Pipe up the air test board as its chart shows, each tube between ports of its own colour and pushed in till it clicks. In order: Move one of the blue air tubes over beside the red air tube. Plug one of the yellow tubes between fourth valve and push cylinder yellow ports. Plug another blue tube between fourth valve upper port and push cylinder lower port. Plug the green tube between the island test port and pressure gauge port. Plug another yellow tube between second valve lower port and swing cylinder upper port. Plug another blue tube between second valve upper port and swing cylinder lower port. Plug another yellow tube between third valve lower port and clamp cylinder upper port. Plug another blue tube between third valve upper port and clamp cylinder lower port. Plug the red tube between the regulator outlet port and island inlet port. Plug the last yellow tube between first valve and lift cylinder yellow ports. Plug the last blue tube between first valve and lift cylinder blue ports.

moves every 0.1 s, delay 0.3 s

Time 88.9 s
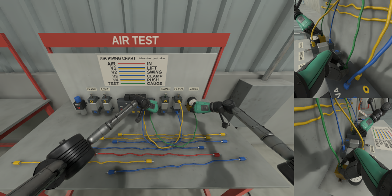C533 R585615389500565576400500500000t519536623i517558625m506545563r490543556l478542551e603573274 L505616391482568571404473502000t520463624i516441625m506455562r490457556l478458551e444578292 E500530

R499500500501500500500t500499500i500501500
R499502501t501499499i500501499
R500504502t501499499i500502499
R500504503t501498500i500503500
Ri500502500
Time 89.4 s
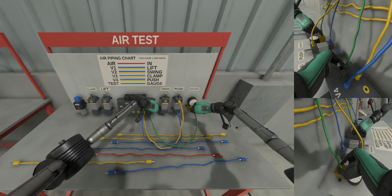C533 R585615387500564577400500500005t518533624i516561625m506545563r490543556l478542551e605574271 L505616390482568571404473502000t521463624i516441625m506455562r490457556l478458551e443578292 E500530

R499502503t499499500m500500502r500499502l500499501
Rt496500501i499499500m500499512r500498510l501497509
Rt496502501i499497501m500499511r500498510
Rl501499506
Rt499504500i500495500
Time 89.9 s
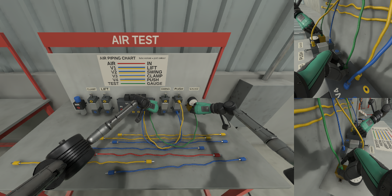C533 R585615387500564577400500500007t518531624i516563625m506544567r490541559l478540554e605574271 L505616390482568571404473502000t521463624i516441625m506455562r490457556l478458551e443578292 E500530

Rt500505500i501493500
Rt500501500i501497499
Rt500507498i501491497m500500499r500500499l500500499
Rt501515494i502484493m500500497r500500497l500500497
Rt502520492i504479491l501500497
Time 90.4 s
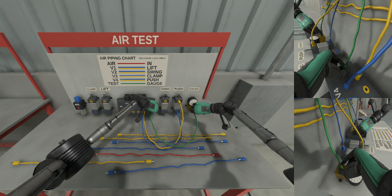C533 R584615387500564577400500500003t515534625i516560627m506544574r490540566l479539560e605574271 L505616390482568571404473502000t521463624i516441625m506455562r490457556l478458551e443578292 E500530

Rm500500497r500500497
Rt502520493m500500497r500500497l501501497
Ri501479491m500500497
Rt502519493m500500497r500500497l500500498
Rm500500497r500500497l500500498
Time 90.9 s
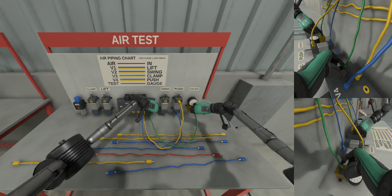C533 R585615387500564577400500500001t516535624i520558626m506544570r490540562l479539556e605574271 L505616390482568571404473502000t521463624i516441625m506455562r490457556l478458551e443578291 E500530

hold
Rt504519493i493479490m500500497r500501497l500501498
Rt507519493i493479490m500500497
Rt505517494i494483492
Rt506517494i497481492m500501498r499501499l500501499
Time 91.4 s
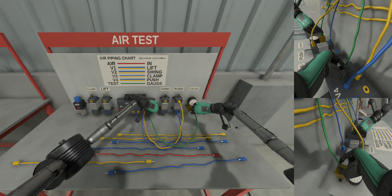C533 R585616387500564577400500500000t513537623i527555625m506544566r490540559l479540553e605574271 L505616390482568571404473502000t521463624i516441625m506455562r490457556l478458551e443578292 E500530

R501499506t507523490i500475488m500501499
R500497507t508529487i502470484r500502499
R499496509
R500496513t510530486i504470484
R501497516t510531486
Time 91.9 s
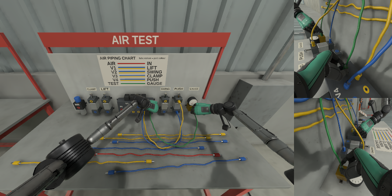C533 R584616386500565576400500500000t509536623i518556625m506545563r490542556l478542551e605574270 L505616390482568571404473502000t521463624i516441625m506455562r490457556l478458551e443578292 E500530

R502497518
R503497519
R501499518
R500500518
R500499515
